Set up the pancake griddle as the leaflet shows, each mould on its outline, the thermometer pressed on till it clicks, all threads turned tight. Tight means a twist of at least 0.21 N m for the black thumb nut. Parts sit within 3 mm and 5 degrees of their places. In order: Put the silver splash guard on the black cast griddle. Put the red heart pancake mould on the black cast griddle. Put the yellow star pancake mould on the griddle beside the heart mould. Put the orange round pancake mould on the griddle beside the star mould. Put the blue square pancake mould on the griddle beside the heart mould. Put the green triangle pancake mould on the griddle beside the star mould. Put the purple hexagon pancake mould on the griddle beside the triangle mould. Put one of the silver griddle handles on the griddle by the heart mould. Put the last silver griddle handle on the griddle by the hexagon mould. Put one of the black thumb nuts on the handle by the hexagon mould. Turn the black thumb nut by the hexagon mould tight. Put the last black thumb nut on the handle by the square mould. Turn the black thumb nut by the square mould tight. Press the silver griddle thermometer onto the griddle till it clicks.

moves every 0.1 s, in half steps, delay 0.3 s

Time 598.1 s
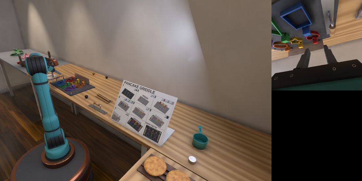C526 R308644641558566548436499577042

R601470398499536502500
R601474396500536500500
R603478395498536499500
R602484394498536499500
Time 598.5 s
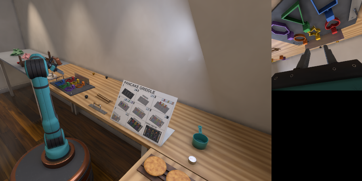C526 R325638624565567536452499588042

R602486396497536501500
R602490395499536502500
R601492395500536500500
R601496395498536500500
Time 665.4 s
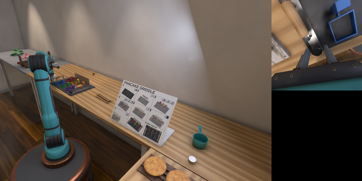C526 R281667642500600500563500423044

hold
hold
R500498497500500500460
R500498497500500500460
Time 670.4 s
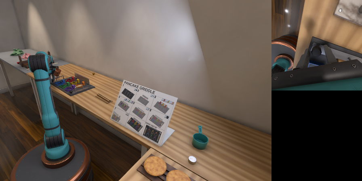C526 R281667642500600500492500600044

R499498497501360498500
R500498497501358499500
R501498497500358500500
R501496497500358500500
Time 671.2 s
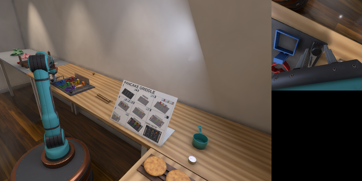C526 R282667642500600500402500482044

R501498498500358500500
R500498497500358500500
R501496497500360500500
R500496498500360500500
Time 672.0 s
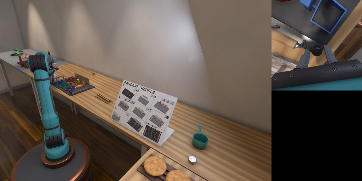C526 R282667643500600501527501404044

R500496497501358499500
R501496497502358499500
R501496497499384498500
R502498498500428498500
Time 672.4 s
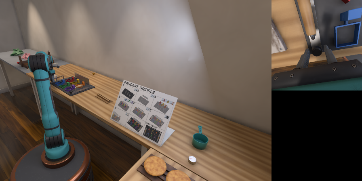C526 R281667642499600500590501456044

R500498498
hold
hold
hold
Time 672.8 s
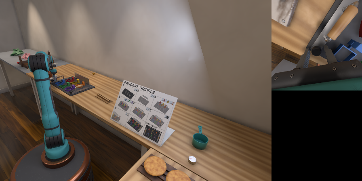C526 R282667643500600500599500516044

R500498498500500500460
R500498498500500500460
R500498498500500500460
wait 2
R500496498500500500460
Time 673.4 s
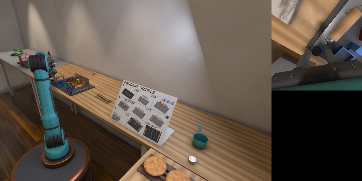C526 R282667642500600500599500517044

hold
hold
R500496498500508500500
R500496498500546500500
R500496498500590502500
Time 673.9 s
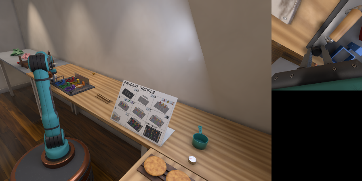C526 R282667642500600500599500517029

R500496498500624502500
R500496498500638502500
R500496498500642502500
R499496498501642502500
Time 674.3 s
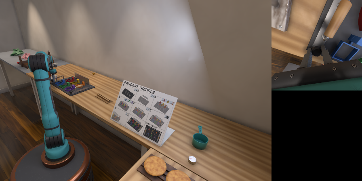C526 R282667642500600500597500476029

R499496498501642502500
R500496497502642501500
R499496497502642501500
R499496498502642501500
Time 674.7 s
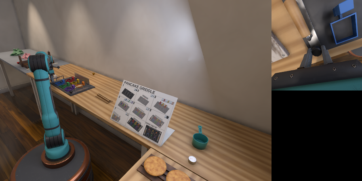C526 R282668642500600500547500412029

R498496500502642502500
R498496500502642502500
R500496500503642501500
R500496500503642501500
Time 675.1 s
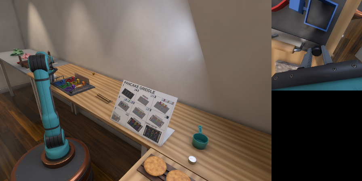C526 R282668642500600500466500406029

R500496500503642500500
R500496500502642501500
R500496500502640501500
R500496500502640500500
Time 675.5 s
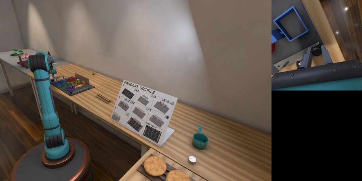C526 R282668642500600500408500462029

R500496500502642500500
R500496500502642500500
R500496500500642500500
R500496500500642500500
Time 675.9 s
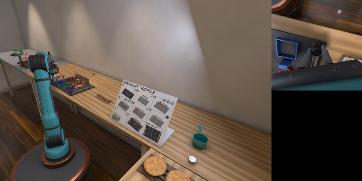C526 R281668642500600500409500542029

R500496500500642500500
R503496499500642500500
R502496499500642500500
R502496498500642500500
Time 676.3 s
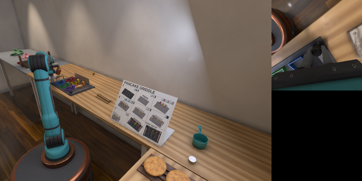C526 R281668642500600500471500596029

R502496498500642500500
R502496499500634500500
R502496499500596500500
hold
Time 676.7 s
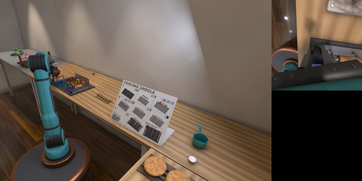C526 R281668642500600500551500586029

hold
hold
hold
R501496498500500500515
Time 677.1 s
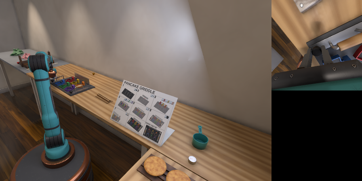C526 R281668642500600500582500557029

hold
hold
hold
R501498496500492500500
R501498496500454500500
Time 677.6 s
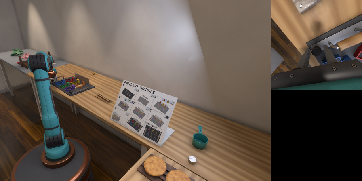C526 R282668643500600500582500557044

R500498497500408500500
R500498497500374500500
R500498497501362499500
R501496497502360499500
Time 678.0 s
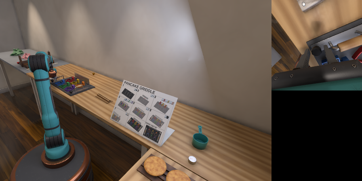C526 R282668642500600500568500574044

R501496497502358499500
R500496498500358500500
R500498498500358500500
R501498498500358500500
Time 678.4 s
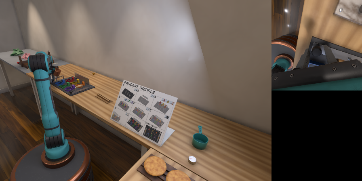C526 R282668642500600500492500600044

R501498498502358501500
R500496497500358500500
R500496497502358499500
R501496497502358499500
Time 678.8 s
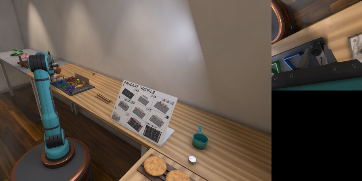C526 R281668643500600500421500561044

R501498498500360500500
R502498498500360500500
R500498498500358500500
R501496498500358500500
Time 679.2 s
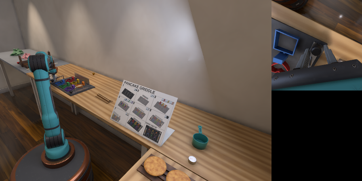C526 R282668642500600501402500482044

R499496497500358500500
R500496497500358500500
R501498497500358500500
R501498497500358500500
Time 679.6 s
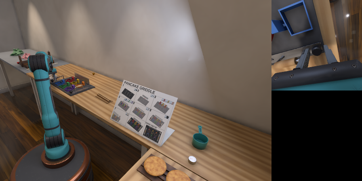C526 R282668643500600500447501415044

R502498498500360500500
R500498498500360500500
R501496498500358500500
R499496497501358498500
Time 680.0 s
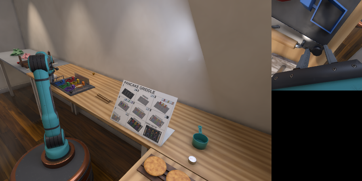C526 R282668642500600501527501404044

R500496497501358498500
R500498497502358499500
R501498497499366498500
R501498498500404498500
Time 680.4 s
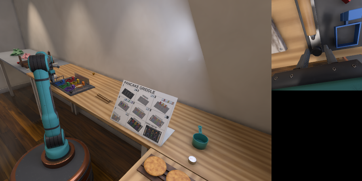C526 R281668642500600501590501456044

hold
R500496498500484500500
hold
hold
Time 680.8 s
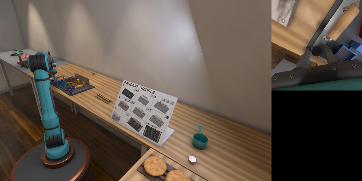C526 R282668643500600501599500516044

hold
R501498496500500500460
R501498496500500500460
R501498496500500500460
R500498498500500500490
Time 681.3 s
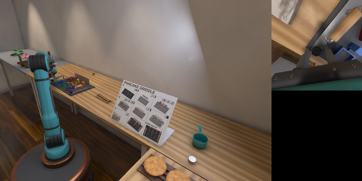C526 R282668643500600500599500517044

R500498498500526500490
R500498498500570500490
R500498498500610500500
R500498498500632500500
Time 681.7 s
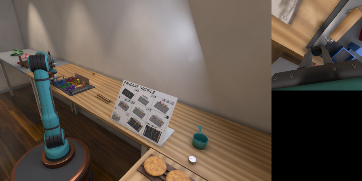C526 R282668642500600500599500517029

R500498498500640502500
R499498498501642502500
R499498498501642502500
R500498497501642501500
